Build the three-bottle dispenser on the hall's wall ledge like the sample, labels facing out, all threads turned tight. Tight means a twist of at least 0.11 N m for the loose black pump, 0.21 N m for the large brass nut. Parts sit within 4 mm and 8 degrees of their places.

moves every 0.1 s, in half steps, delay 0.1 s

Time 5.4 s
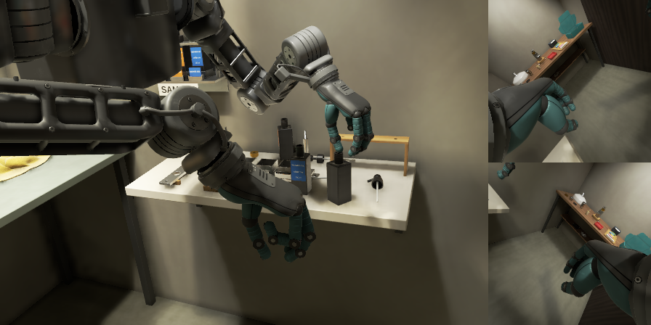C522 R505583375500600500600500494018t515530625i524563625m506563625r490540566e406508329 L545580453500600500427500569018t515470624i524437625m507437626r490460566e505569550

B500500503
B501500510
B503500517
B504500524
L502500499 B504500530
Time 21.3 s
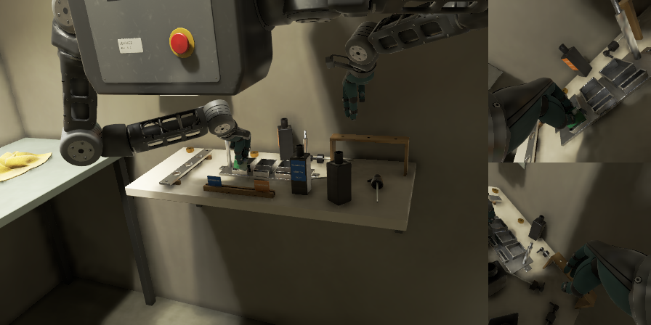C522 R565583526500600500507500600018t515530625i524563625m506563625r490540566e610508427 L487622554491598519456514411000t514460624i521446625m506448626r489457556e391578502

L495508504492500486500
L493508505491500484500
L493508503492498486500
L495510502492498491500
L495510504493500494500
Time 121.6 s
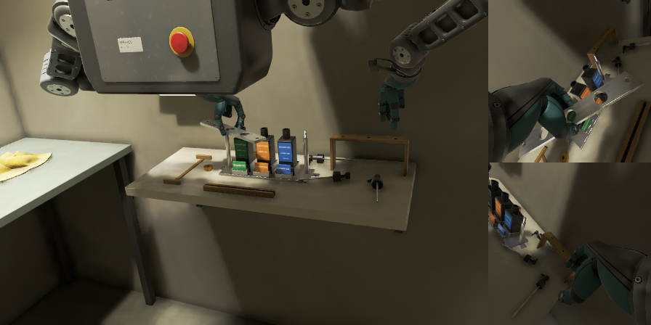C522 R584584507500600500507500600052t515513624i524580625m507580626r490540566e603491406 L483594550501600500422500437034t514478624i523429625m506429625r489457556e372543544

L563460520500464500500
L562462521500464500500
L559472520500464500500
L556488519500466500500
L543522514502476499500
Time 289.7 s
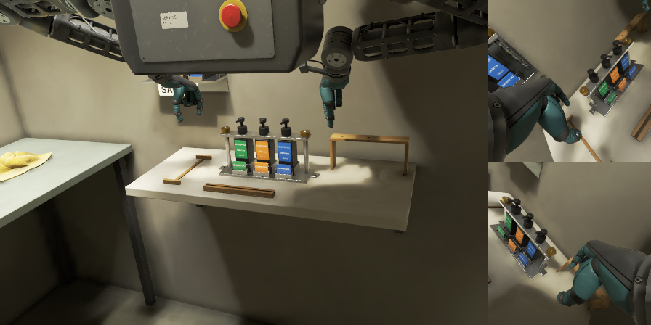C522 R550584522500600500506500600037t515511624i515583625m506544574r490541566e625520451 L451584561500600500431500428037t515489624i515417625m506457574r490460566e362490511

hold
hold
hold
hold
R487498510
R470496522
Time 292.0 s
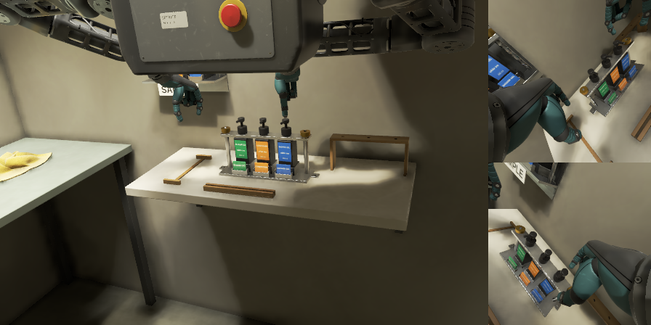C522 R521580543500600500506500600037t515511624i515583625m506544574r490541566e604527481 L451584561500600500431500428037t515489624i515417625m506457574r490460566e362490511

R471534498
R475540498
R484540498
R495532498e494508501
R499516494
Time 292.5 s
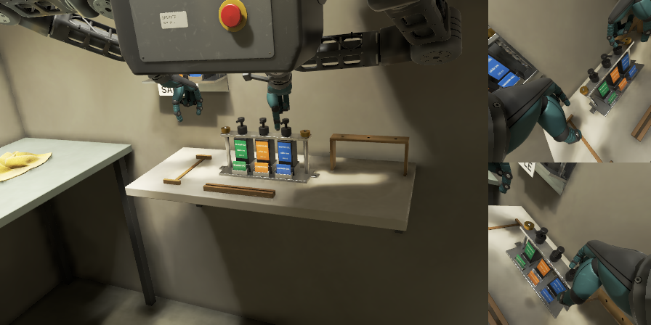C522 R515588542500600500506500600037t515511624i515583625m506544574r490541566e599533482 L451584561500600500431500428037t515489624i515417625m506457574r490460566e362490511

R501504488
R504500485
R507500486
R510500487
R510500489
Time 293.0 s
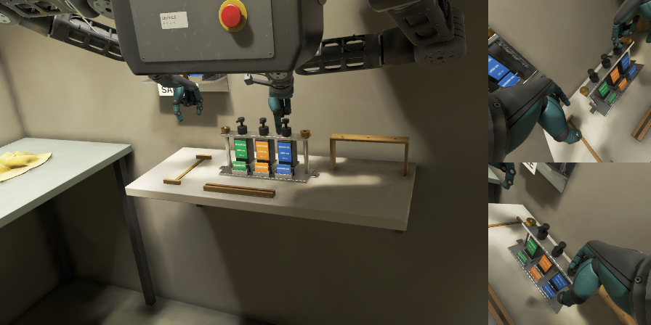C522 R516590539500600501506499600037t515511624i515583625m506544574r490541566e600533481 L451584561500600500431500428037t515489624i515417625m506457574r490460566e362490511

R511500491
R512500493
R515500494
R515500495
R520500496500502500500
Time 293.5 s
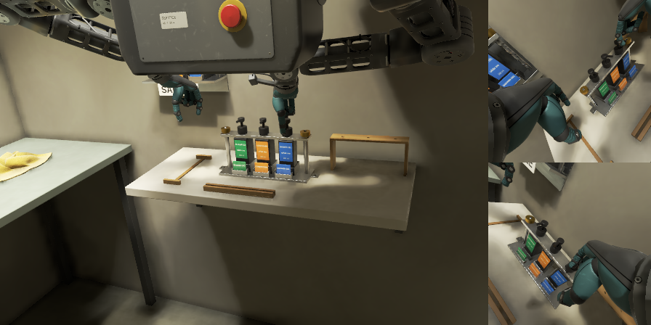C522 R519590537500600501506500600038t515511624i517585625m506544574r490541566e603533478 L451584561500600500431500428037t515489624i515417625m506457574r490460566e362490511

R526500499i498497500
R536500508i498496500
R544500520i496496500
R534500533e511484500
R516500541i497501500e499486513
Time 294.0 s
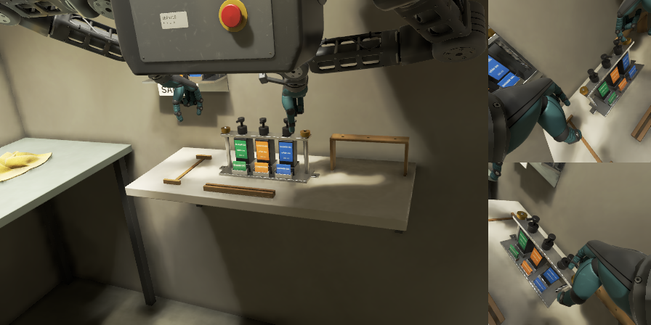C522 R525590538500600501506499600036t515511624i516580625m506544574r490541566e607531475 L451584561500600500431500428037t515489624i515417625m506457574r490460566e362490511

R497498543i498502500
R482498539i499503500
R468498527i500504500
R461500515
R459500496i501504500
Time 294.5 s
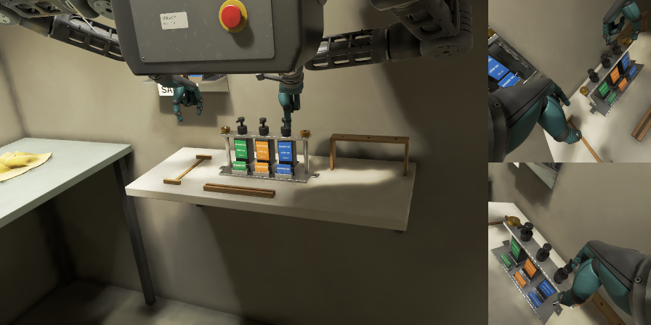C522 R522590548500600500507500600036t515511624i513581625m506544574r490541566e603530480 L451584561500600500431500428037t515489624i515417625m506457574r490460566e362491511

R461498482
R473498468i502501500
R485498461e502502495
R504500459i502498500e516496486
R519500463i501497500
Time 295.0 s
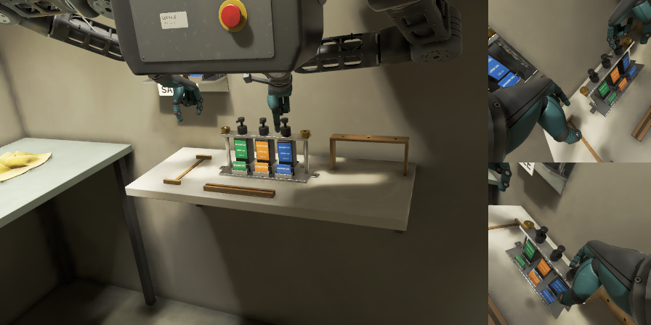C522 R515590541500600501507499600039t515511624i515586625m506544574r490541566e599532482 L451584561500600500431500428037t515489624i515417625m506457574r490460566e362490511

R532500473i500496500
R540500487i499496500
R544500505i499496500
R539498520
R528500534
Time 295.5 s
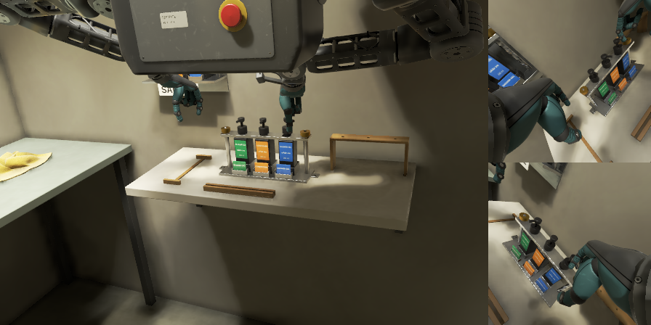C522 R524590538500600501506499600036t515511624i516579625m506544574r490541566e606531476 L451584561500600500431500428037t515489624i515417625m506457574r490460566e362490511

R512500543i499502500
R494498542i499503500e484492524
R479498537i499503500
R466500526i500504500
R458500510i500504500
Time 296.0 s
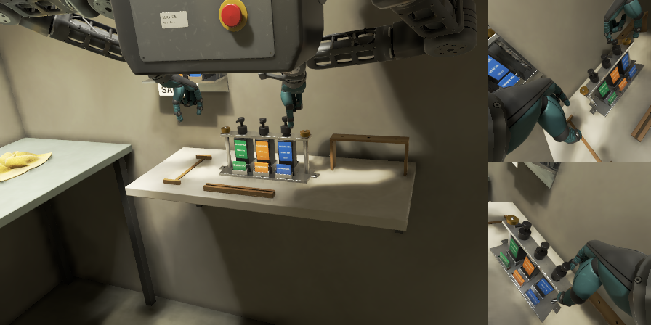C522 R524589548500600500507500600036t515511624i514580625m506544574r490541566e605529479 L451584561500600500431500428037t515489624i515417625m506457574r490460566e362490511

R457498493
R464498479
R477500467i501501500
R489498459i501500500e505502496
R506500460i501498500
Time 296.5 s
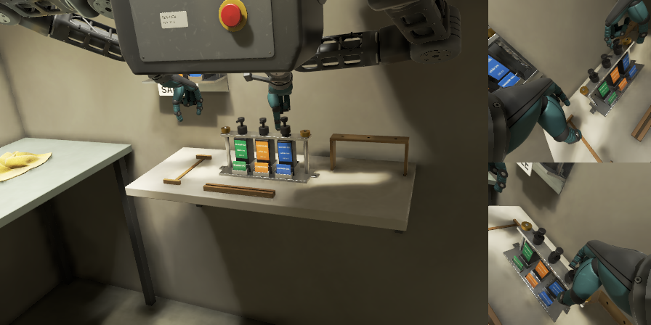C522 R516589543500600501507499600039t515511624i515586625m506544574r490541566e599532483 L451584561500600500431500428037t515489624i515417625m506457574r490460566e362490511

R520500465
R516500478i501496500
Ri500496500
hold
Ri499500500
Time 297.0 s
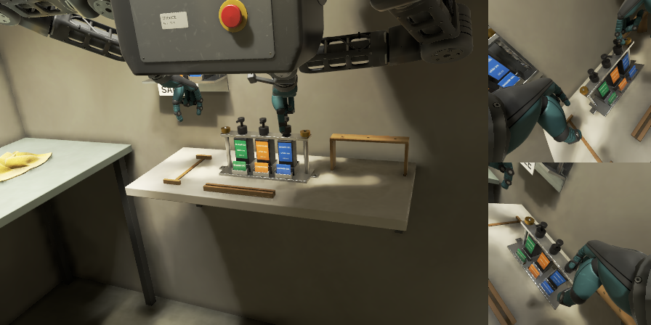C522 R518589537500600501507499600037t515511624i516582625m506544574r490541566e603532479 L451584561500600500431500428037t515489624i515417625m506457574r490460566e362490511

hold
hold
R506500499
R514500496
R515500495
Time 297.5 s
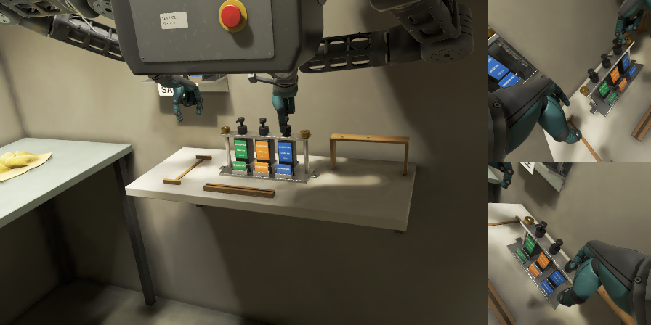C522 R518589537500600500507500600037t515511624i515582625m506544574r490541566e603532479 L451584561500600500431500428037t515489624i515417625m506457574r490460566e362491511

R516500497
R516500502
R514498502
R503490503
R494478501
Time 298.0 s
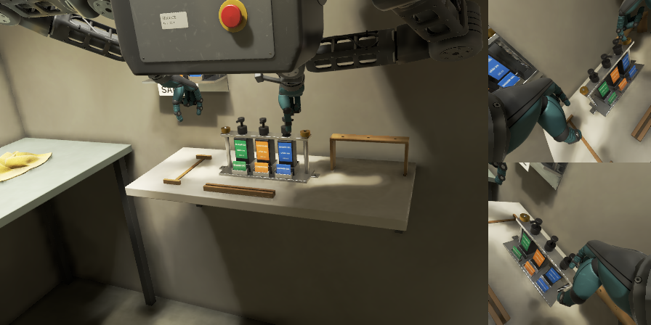C522 R523589537500600500507500600037t515511624i515582625m506544574r490541566e606531476 L451584561500600500431500428037t515489624i515417625m506457574r490460566e362491511

R500470504
R516472511e513478501
R526484524e513478501
R525498533e507486501
R517520528
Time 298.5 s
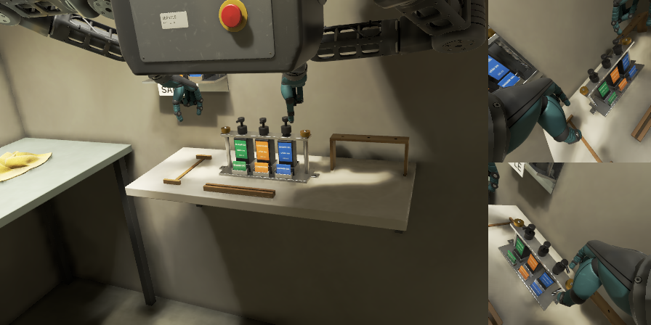C522 R525583540500600501507499600037t515511624i515582625m506544574r490541566e608527477 L451584561500600500431500428037t515489624i515417625m506457574r490460566e362490511

R506534515
R495530489
R491518469
R480508465
R469504474
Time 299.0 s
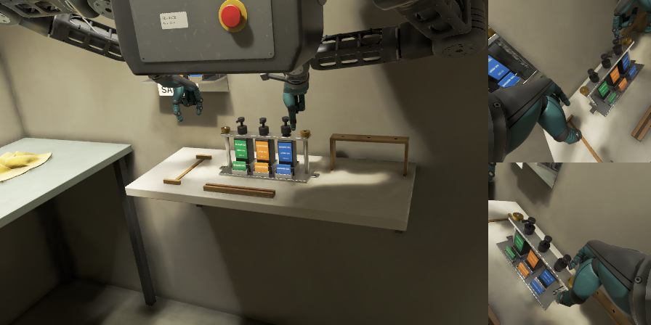C522 R526589539500600500507500600037t515511624i515582625m506544574r490541566e608529476 L451584561500600500431500428037t515489624i515417625m506457574r490460566e362490511

R459500492e473508523
R459500505
R466500522
R473500534
R492502541i501501500
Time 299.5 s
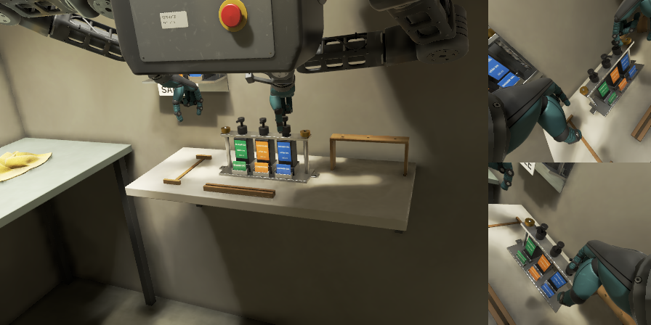C522 R516590540500600500507500600037t515511624i514582625m506544574r490541566e601532481 L451584561500600500431500428037t515489624i515417625m506457574r490460566e362490511

R507500541
R522500534
R533500525i500502500
R542502510e527484486
R543502494i500503500
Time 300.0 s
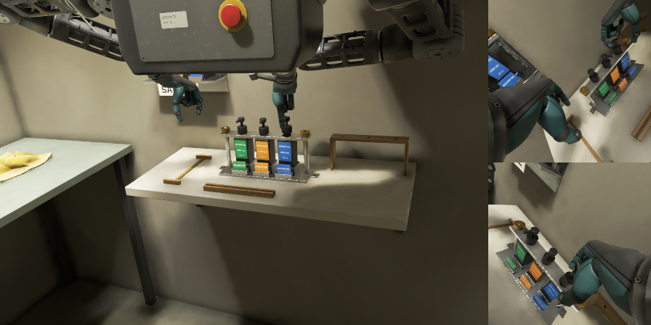C522 R520590548500600500507500600037t515511624i516581625m506544574r490541566e600531482 L451584561500600500431500428037t515489624i515417625m506457574r490460566e362490511

R534500478
R524500465i499502500
R508502459i499499500
R495502459i499497500
R476500465i500496500
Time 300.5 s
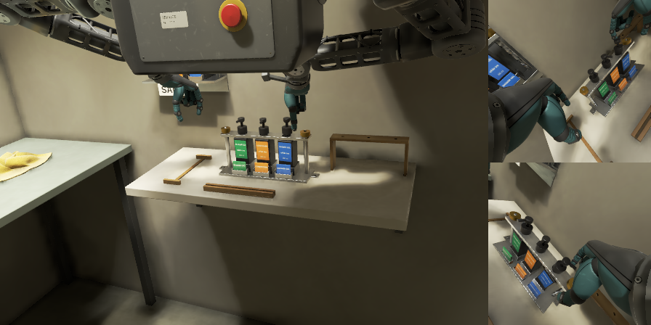C522 R527590541500600501507499600039t515511624i515586625m506544574r490541566e607529476 L451584561500600500431500428037t515489624i515417625m506457574r490460566e362490511

R465500476i500495500
R459500492e474508525
R457502506i501496500
R464502522
R472502532
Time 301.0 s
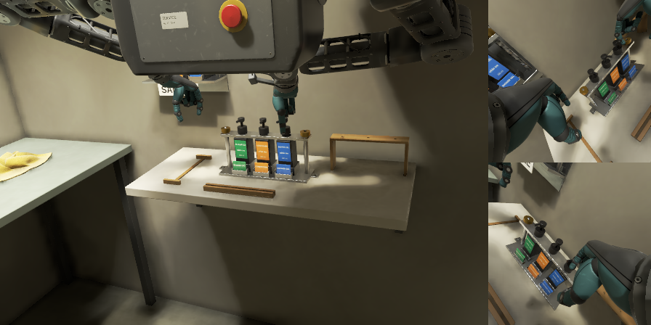C522 R518590538500600501507499600036t515511624i514580625m506544574r490541566e603532479 L451584561500600500431500428037t515489624i515417625m506457574r490460566e362491511

R492500541i501501500
R508500542i501502501
R524500535i501503501
R535502524i501504500
R541502508i500504500e527484486
